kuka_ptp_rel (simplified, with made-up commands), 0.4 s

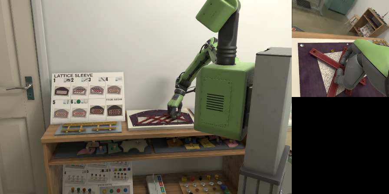R joints -55 124 84 53 52, 426 -394 24, -1 0 -100, 10 100 0, 5, tips 17 32 107, 18 61 108, 6 43 68, -10 41 61. Torso joints 638. Base. Camera -209 867 548, 53 -80 -27, -83 -55 0

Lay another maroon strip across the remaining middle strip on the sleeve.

GRIP(18.2)
SET_thumb({thumb_x 0.0, thumb_y -9.0, thumb_z 1.0})
SET_index({index_x -1.0, index_y 9.7, index_z 0.1})
SET_middle({middle_x 0.0, middle_y -0.1, middle_z 3.0})
SET_ring({ring_x 0.0, ring_y -1.0, ring_z 2.3})
